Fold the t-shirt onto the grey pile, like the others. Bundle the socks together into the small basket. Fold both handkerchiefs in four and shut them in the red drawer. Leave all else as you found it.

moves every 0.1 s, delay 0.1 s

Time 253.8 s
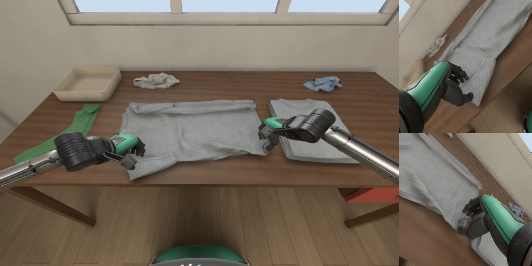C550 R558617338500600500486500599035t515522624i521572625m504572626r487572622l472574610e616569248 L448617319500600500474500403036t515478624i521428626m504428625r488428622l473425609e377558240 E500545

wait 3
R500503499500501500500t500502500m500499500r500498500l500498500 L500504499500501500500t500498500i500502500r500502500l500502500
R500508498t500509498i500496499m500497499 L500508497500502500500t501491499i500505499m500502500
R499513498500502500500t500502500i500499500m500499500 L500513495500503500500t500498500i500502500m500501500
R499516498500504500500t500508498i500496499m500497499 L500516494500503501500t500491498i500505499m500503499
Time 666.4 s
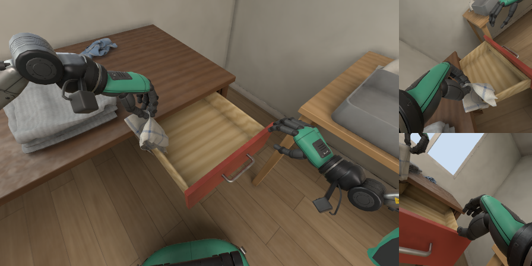C553 R559597321463569562465428560042t515518624i521575625m504575625r487576622l472578609e628519239 L469578323508599507423511437000t515459623i521445625m505447624r487451622l472449609e389560251 E492542

R503475519494499496500 L511505504499500501500
R502475520494499496500 L512506504
R500475522494500496500 L511507505
R498475524494500496500 L510508505
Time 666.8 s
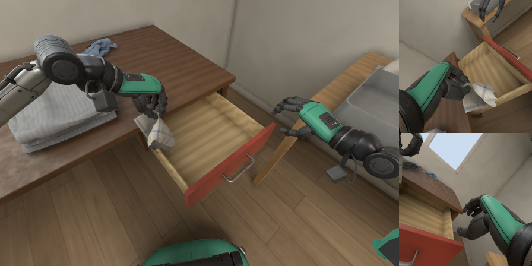C553 R561587329467577555460436566042t515518624i521575625m504575625r487576622l472578609e627513235 L474580325507600506423509437000t515459623i521445625m505447624r487451622l472449609e392562255 E492542

R497475525494500496500 L510509504
R496475525494499496500 L510509504499499501500
R494476525494499497500 L509510504
R493477524494500497500 L509510504
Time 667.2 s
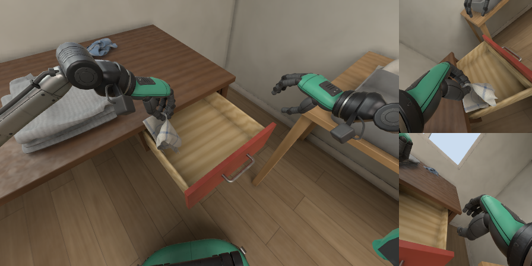C553 R560576340472584547456445571042t515518624i521575625m504575625r487576622l472578609e626512238 L479584327506600506424508436000t515459623i521445625m505447624r487451622l472449609e396564258 E492542

R492481520495500497500 L506508503
R492485515497499498500 L504506502
R496491508
hold
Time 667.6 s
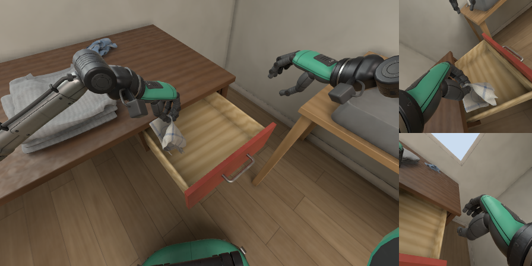C553 R557569348475588540453453575042t515518624i521575625m504575625r487576622l472578609e621501247 L482588329506600505424508436000t515459623i521445625m505447624r487451622l472449609e398566259 E492542

hold
hold
hold
hold
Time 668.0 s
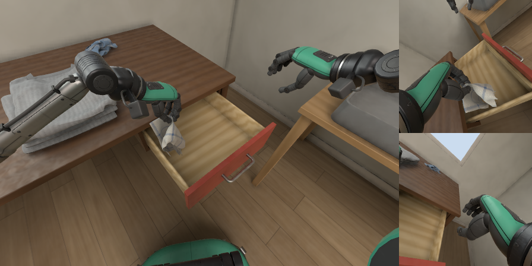C553 R557568349475588540453453575042t515518624i521575625m504575625r487576622l472578609e620500247 L482588329506600505424508436000t515459623i521445625m505447624r487451622l472449609e398566260 E492542

hold
R500503501 L500503500499501501500e502505502
R500512501499500500500e501512502 L500511500e505519502
R500521501e501522501 L501520500499500500500e505532502
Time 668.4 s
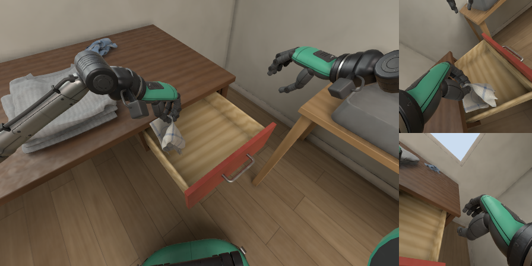C553 R557568349475588540453453575042t515518624i521575625m504575625r487576622l472578609e621501248 L482588329505600505423507436000t515459623i521445625m505447624r487451622l472449609e399566260 E492542

R500523501499500499500e501525499 L501523501e504537503
R500519500e502526497 L500519501e504535505
R500510499501500500500e502520495 L500510500e504526504
R500501498e502510495 L500501498501500500500e503513502
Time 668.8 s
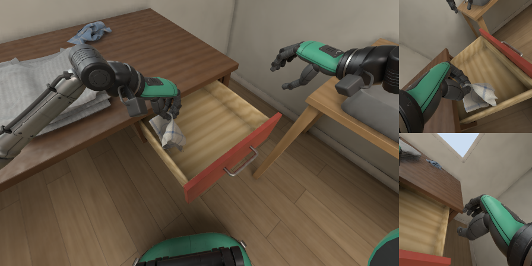C556 R557567344475589539453454575042t515518624i521575625m504575625r487576622l472578609e622501242 L483587324505600504423507436000t515459623i521445625m505447624r487451622l472449609e401570256 E492542

R501497498
hold
hold
hold
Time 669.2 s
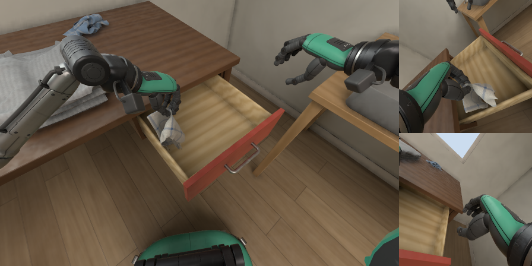C557 R558564343475588540453453575042t515518624i521575625m504575625r487576622l472578609e622501240 L483585323506600505423508436000t515459623i521445625m505447624r487451622l472449609e402571256 E492542

L500500500
hold
hold
hold
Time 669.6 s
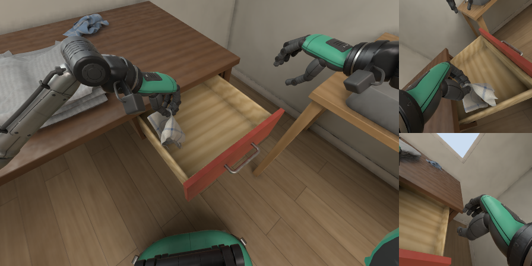C557 R558565343475588540453453575042t515518624i521575625m504575625r487576622l472578609e623501240 L483585323505600505423507436000t515459623i521445625m505447624r487451622l472449609e402571256 E492542

hold
hold
hold
hold
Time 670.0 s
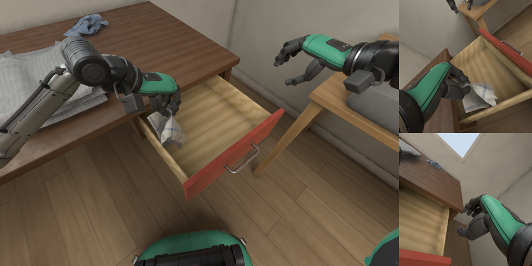C557 R558565343475588540453453575042t515518624i521575625m504575625r487576622l472578609e623501240 L483585323505600505423507436000t515459623i521445625m505447624r487451622l472449609e402571256 E492542

hold
hold
hold
hold
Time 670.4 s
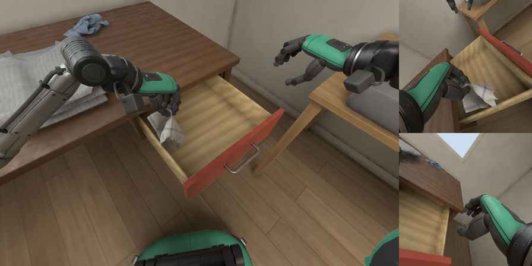C557 R558565343475588540453453575042t515518624i521575625m504575625r487576622l472578609e623501240 L483585323505600505423507436000t515459623i521445625m505447624r487451622l472449609e402571256 E492542

hold
hold
hold
hold
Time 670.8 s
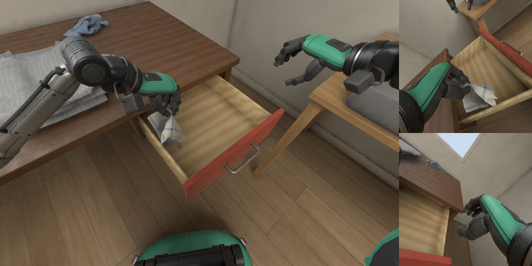C557 R558565343475588540453453575042t515518624i521575625m504575625r487576622l472578609e623501240 L483585323505600505423507436000t515459623i521445625m505447624r487451622l472449609e402571256 E492542

hold
hold
hold
hold
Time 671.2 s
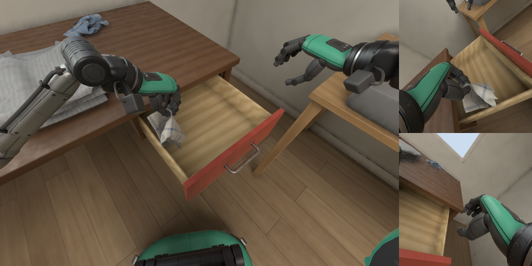C557 R558565343475588540453453575042t515518624i521575625m504575625r487576622l472578609e623501240 L483585323505600505423507436000t515459623i521445625m505447624r487451622l472449609e402571256 E492542

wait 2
L500504500500500501500
L501510501499500502500
L502516502498500502500
L503520503498500502500
L504521503498500503500
